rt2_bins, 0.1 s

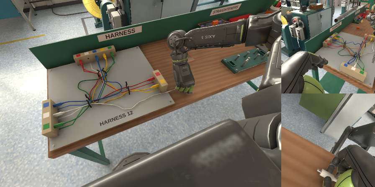R 326 -343 4, 0 -9 -100, -99 11 -1, 0, tips 18 36 106, 18 56 108, 7 44 68, -9 40 60, -20 39 54. L 395 456 257, -34 -51 -79, -77 64 -8, 96, tips 15 12 123, 21 -106 124, 4 -106 125, -13 -107 122, -28 -104 102. Base. Head -23 57. Camera 87 -26 487, 51 -21 -84, -39 -92 0

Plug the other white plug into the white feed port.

0 128 131 140 128 128 130 255 128 128 128 128 128 128 128 128 127 128 128 128 128 128 128 128 128 128 128 128 128 0 128 128 128 128 128 128 128 128 128 128 128 128 128 128 128 128 128 128 128 128
